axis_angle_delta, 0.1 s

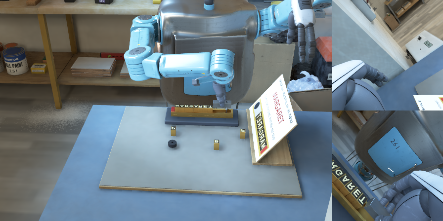R 446 -7 89, -1 15 -99, -99 14 3, 15, tips 16 33 124, 24 63 125, 6 62 125. L 627 149 347, 0 0 -100, -100 0 0, 96, tips 15 12 123, 21 -106 124, 4 -106 125. Camera 1634 -278 816, -84 6 -53, 9 100 -3

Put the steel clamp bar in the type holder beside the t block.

right position: -0.1 0.1 -0.2; rotation: -0.34 -0.88 -0.34 0.1; gripper: 0.0; thumb: 0.1 1.8 -0.7; index: -0.1 -0.8 -0.3; middle: 0.0 -0.9 -0.4
left position: 0.0 0.0 0.0
